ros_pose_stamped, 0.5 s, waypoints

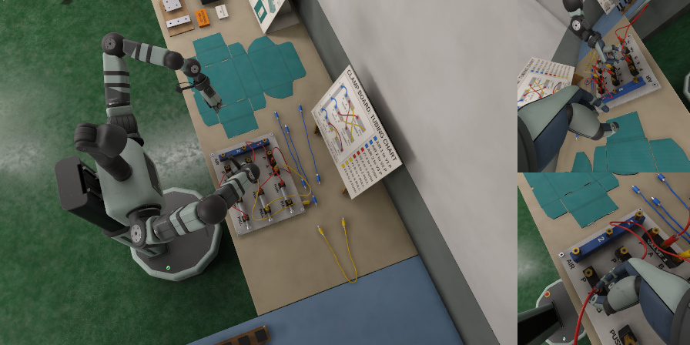R 404 -25 888, -73 20 -66, 67 43 -61, 7, tips 13 21 104, 14 46 102, 6 37 62, -8 34 55. L 420 228 988, -1 0 -100, -45 89 0, 13, tips 12 -22 104, 13 -57 106, 6 -37 62, -8 -34 55. Base. Camera 389 -602 2408, 8 33 -94, 94 -33 -4
right_pose: {position: {x: 0.4043, y: -0.0245, z: 0.8881}, orientation: {x: -0.515, y: -0.750, z: 0.137, w: 0.392}}
right_gripper: {position: 0.0073}
right_thumb: {thumb_x: 0.0130, thumb_y: 0.0215, thumb_z: 0.1041}
right_index: {index_x: 0.0143, index_y: 0.0461, index_z: 0.1020}
right_middle: {middle_x: 0.0056, middle_y: 0.0368, middle_z: 0.0619}
right_ring: {ring_x: -0.0083, ring_y: 0.0337, ring_z: 0.0553}
left_pose: {position: {x: 0.4202, y: 0.2281, z: 0.9875}, orientation: {x: 0.234, y: -0.972, z: 0.000, w: 0.004}}
left_gripper: {position: 0.0125}
left_thumb: {thumb_x: 0.0122, thumb_y: -0.0219, thumb_z: 0.1045}
left_index: {index_x: 0.0128, index_y: -0.0573, index_z: 0.1056}
left_middle: {middle_x: 0.0055, middle_y: -0.0367, middle_z: 0.0623}
left_ring: {ring_x: -0.0081, ring_y: -0.0336, ring_z: 0.0555}
base: {forward: 0.0000, left: 0.0000, turn_left: 0.000}

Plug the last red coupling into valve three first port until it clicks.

right_pose: {position: {x: 0.4008, y: -0.0264, z: 0.8798}, orientation: {x: -0.516, y: -0.747, z: 0.143, w: 0.394}}
right_gripper: {position: 0.0270}
right_thumb: {thumb_x: 0.0130, thumb_y: 0.0214, thumb_z: 0.1041}
right_index: {index_x: 0.0092, index_y: 0.0856, index_z: 0.1037}
right_middle: {middle_x: 0.0056, middle_y: 0.0368, middle_z: 0.0615}
right_ring: {ring_x: -0.0083, ring_y: 0.0337, ring_z: 0.0554}
left_pose: {position: {x: 0.4211, y: 0.2282, z: 0.9872}, orientation: {x: 0.234, y: -0.972, z: -0.001, w: 0.004}}
left_gripper: {position: 0.0126}
left_thumb: {thumb_x: 0.0121, thumb_y: -0.0218, thumb_z: 0.1044}
left_index: {index_x: 0.0126, index_y: -0.0578, index_z: 0.1055}
left_middle: {middle_x: 0.0055, middle_y: -0.0367, middle_z: 0.0624}
left_ring: {ring_x: -0.0082, ring_y: -0.0335, ring_z: 0.0548}
